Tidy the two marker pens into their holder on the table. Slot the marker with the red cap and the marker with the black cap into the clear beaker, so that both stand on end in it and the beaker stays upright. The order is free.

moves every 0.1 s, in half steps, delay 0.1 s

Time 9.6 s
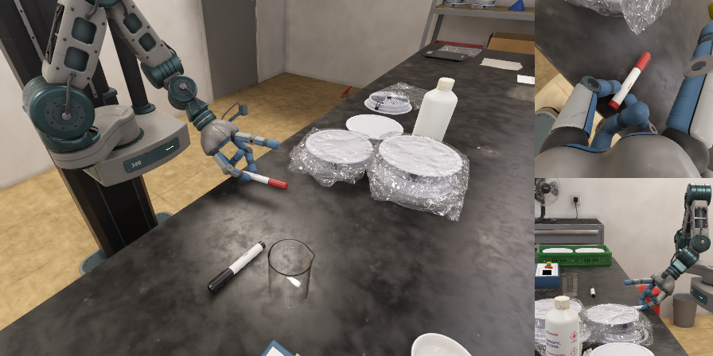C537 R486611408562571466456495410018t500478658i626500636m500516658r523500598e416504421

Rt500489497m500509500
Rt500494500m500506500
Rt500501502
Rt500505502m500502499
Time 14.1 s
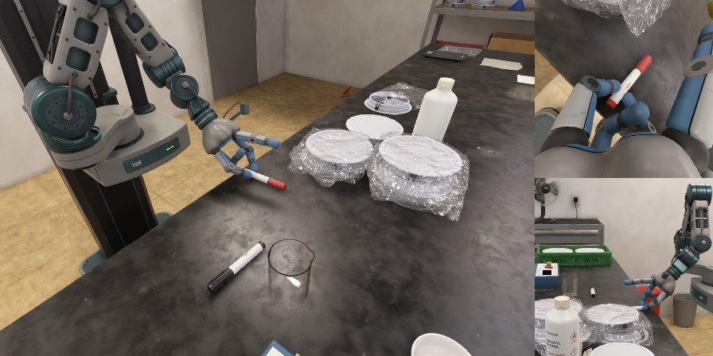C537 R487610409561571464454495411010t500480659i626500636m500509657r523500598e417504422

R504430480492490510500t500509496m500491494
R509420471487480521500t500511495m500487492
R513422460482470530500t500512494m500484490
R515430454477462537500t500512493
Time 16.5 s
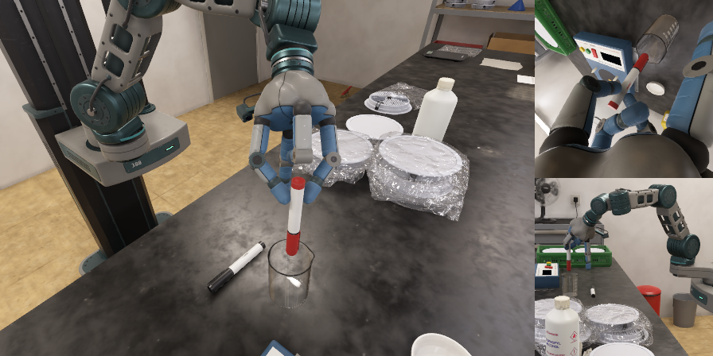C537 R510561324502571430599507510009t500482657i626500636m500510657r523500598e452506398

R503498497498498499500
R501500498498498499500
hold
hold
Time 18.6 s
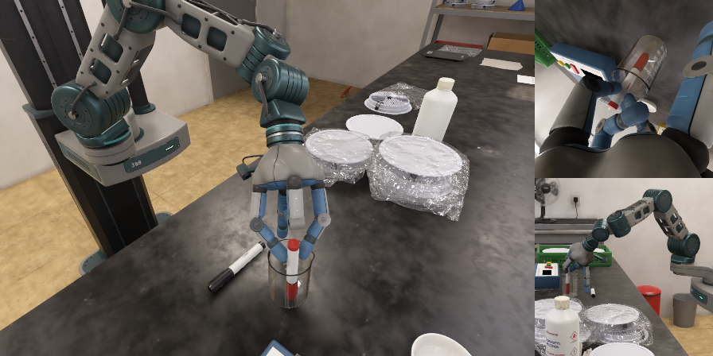C537 R509587323507573432599501511009t500482657i626500636m500510657r523500598e450511393

Rt500486500
Rt500487499m500507500
Rt500493500m500507500
Rt500502501m500508500
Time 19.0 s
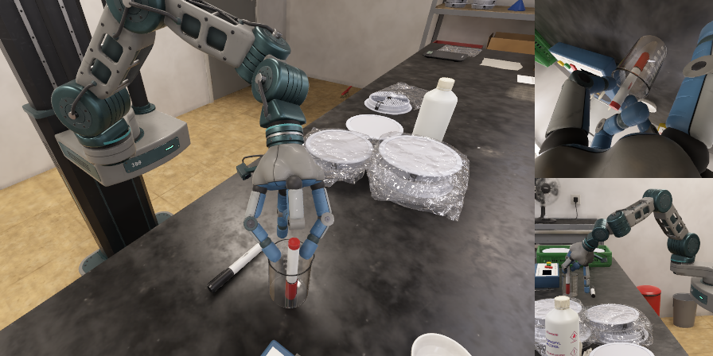C537 R509587323507573432599501511029t500469656i626500636m500517656r523500598e450511393

Rt500505501m500509501
Rm500506501
hold
hold
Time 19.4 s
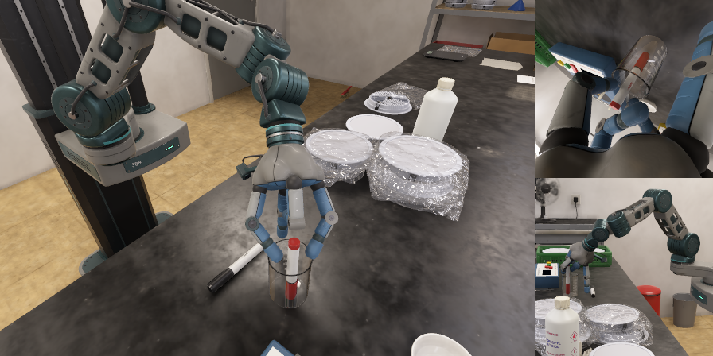C537 R509587323507573432599501511033t500473657i626500636m500526657r523500598e450511393

hold
hold
hold
hold
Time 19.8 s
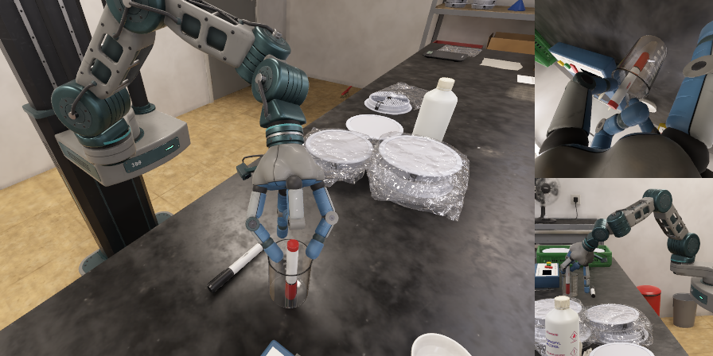C537 R509587323507573432599501511033t500473657i626500636m500526657r523500598e450511393

R495474515501496498500
R486452529502494492500
R475446530516498478500
R470460522530504466500
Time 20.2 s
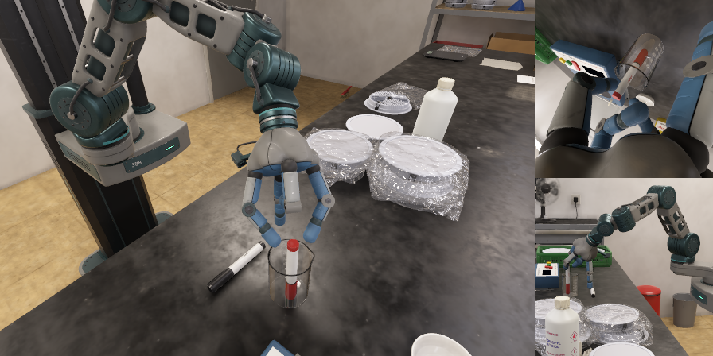C537 R508580328512574433599497514033t500473657i626500636m500526657r523500598e445507394

R466472514542510461500
R465482512549512461500
R462492506552516464500
R457500503552520469500
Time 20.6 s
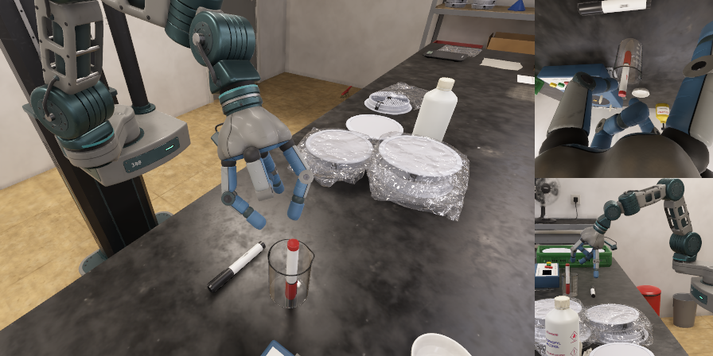C537 R500575331532585459593464497033t500473657i626500636m500526657r523500598e419498389

R453508501555522474500
R450514498558522477500
R449522494561522482500
R448530491561522486500
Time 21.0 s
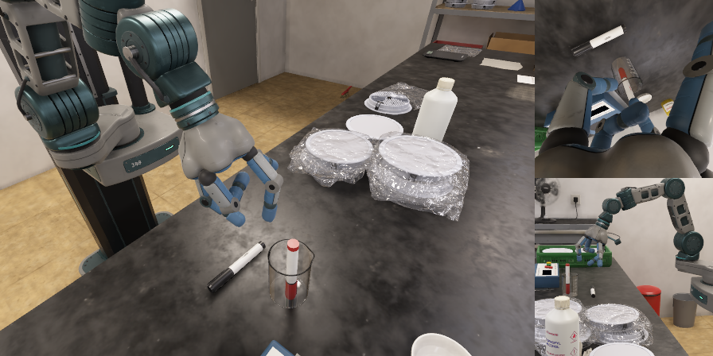C537 R491578332542590488583456466033t500473657i626500636m500526657r523500598e408499381

R453536491562520491500
R453540489561518493500
R458546486560512497500
R464548488556508497500
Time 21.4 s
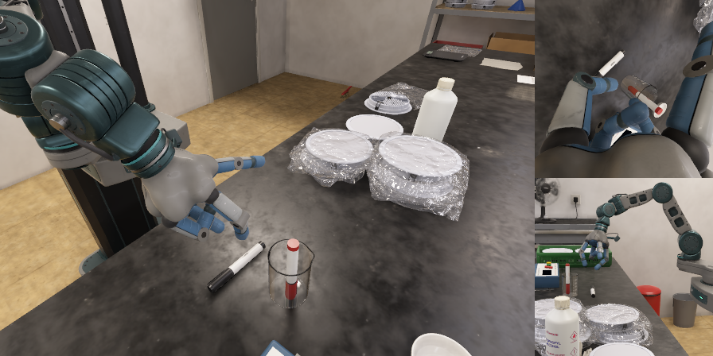C537 R481586331547586520575473440033t500473657i626500636m500526657r523500598e407507364

R471550491547504499500
R477548493539502498500
R485548495530500499500
R490546497519500500500
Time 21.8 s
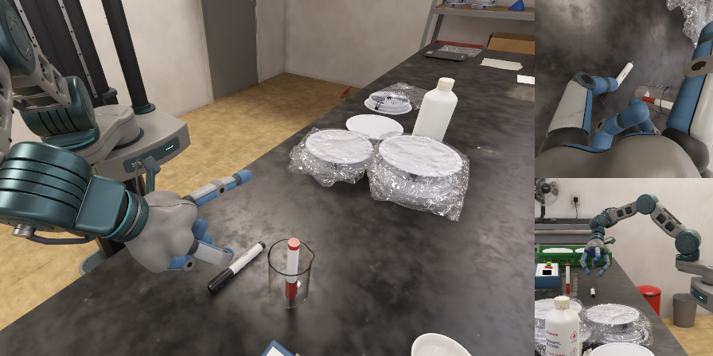C537 R477595330548577541573490433033t500473657i626500636m500526657r523500598e409518350

R496530501510500501500
R497514501
R500504500502500501500
hold
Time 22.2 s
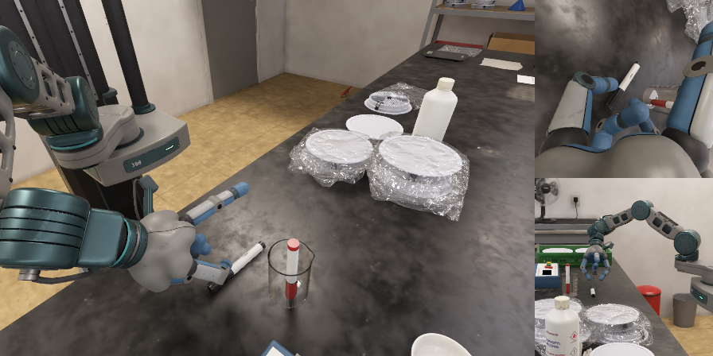C537 R476600330548574546574495432033t500473657i626500636m500526657r523500598e410525345

hold
R500500500
hold
hold
R504518493500498500500
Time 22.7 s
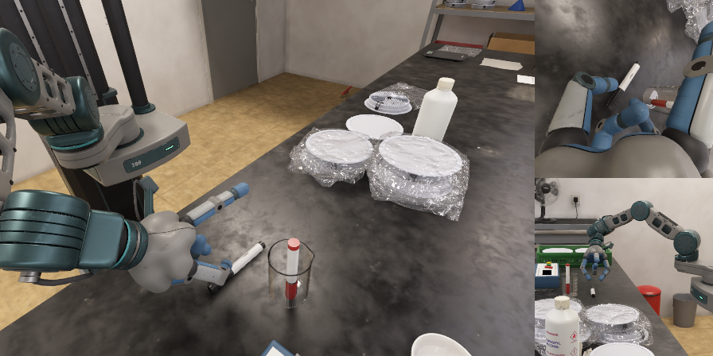C537 R476600330548574547574495432033t500473657i626500636m500526657r523500598e410526344

R511536487
R511544487
R504540495
R501532498
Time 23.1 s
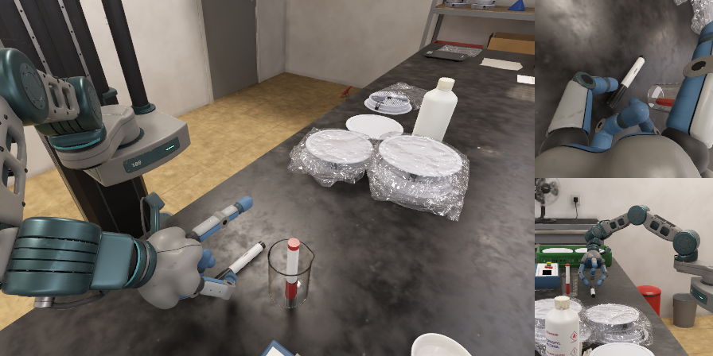C537 R478608328548574547574495433033t500473657i626500636m500526657r523500598e412532341

R500522500
R500512500
hold
Rt500500501
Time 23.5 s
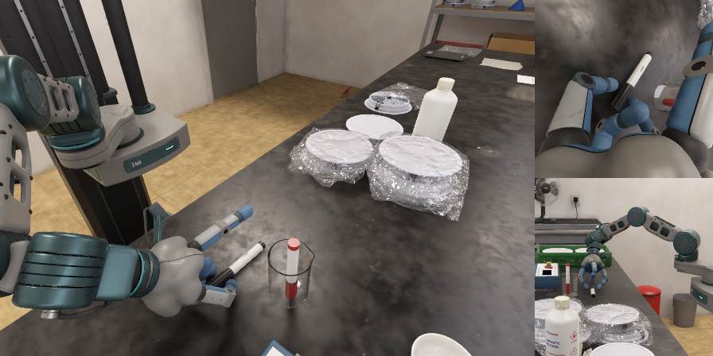C537 R477611328548574547574495433033t500474657i626500636m500526657r523500598e412533341

Rt500500502
Rt500499502
hold
Rt500501500m500493501
Rt500510499
Rt500514499m500493501
